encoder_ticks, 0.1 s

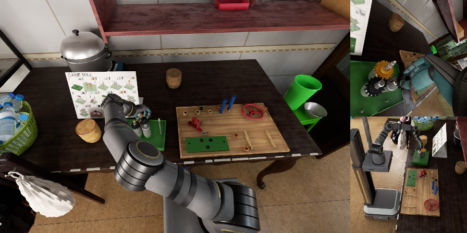R joints -76 61 -54 71 9 65 88, 488 283 937, -1 -1 -100, 63 -78 0, 18, tips 13 24 104, 18 52 105, 3 57 105. Torso joints 578. Base. Camera 14 155 1543, 61 -4 -79, -7 -100 0
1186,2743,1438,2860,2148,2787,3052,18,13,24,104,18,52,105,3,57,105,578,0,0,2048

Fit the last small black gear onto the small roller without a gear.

1217,2773,1445,2800,2162,2844,3081,4,14,42,98,17,42,101,3,48,102,578,0,0,2048
